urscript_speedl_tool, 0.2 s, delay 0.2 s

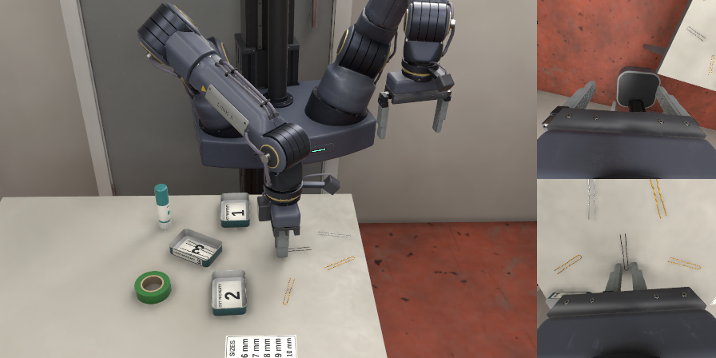R 27 773 852, -1 100 0, 13 0 -99, 17. L 288 627 1046, 0 100 0, -98 0 -22, 110. Camera 785, 0 58 81, 100 0 0

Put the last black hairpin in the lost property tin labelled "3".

speedl(in_tool([0.000, 0.000, 0.000, 0.00, 0.00, 0.00]), a=5) # right
rq_move(255) # right
speedl(in_tool([0.000, 0.000, 0.000, 0.00, 0.00, 0.00]), a=5) # left
rq_move(0) # left
